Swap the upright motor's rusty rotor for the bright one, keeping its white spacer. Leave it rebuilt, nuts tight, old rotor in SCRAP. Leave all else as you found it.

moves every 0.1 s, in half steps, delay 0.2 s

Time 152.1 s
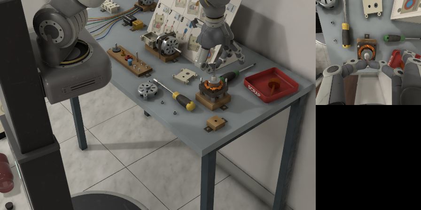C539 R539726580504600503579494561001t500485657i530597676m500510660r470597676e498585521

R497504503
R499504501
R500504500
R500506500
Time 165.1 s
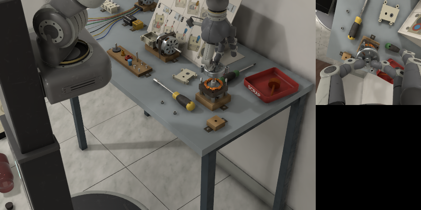C539 R538722580500600500549500587014t500478659i530594676m500516661r470594676e499585520

R500508500
hold
hold
hold
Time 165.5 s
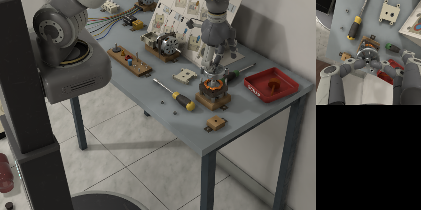C539 R538724580500600500550500587014t500478659i530594676m500516661r470594676e499586521

R500508500
R500516500
R500516500
R500514500
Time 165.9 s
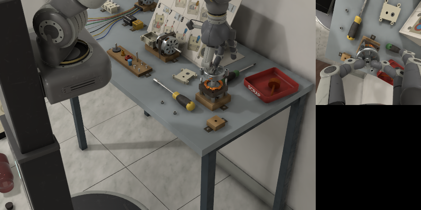C539 R538724580500600500549500587014t500478659i530594676m500516661r470594676e500586521

R499512499
R500508500
R500508500
R500508500
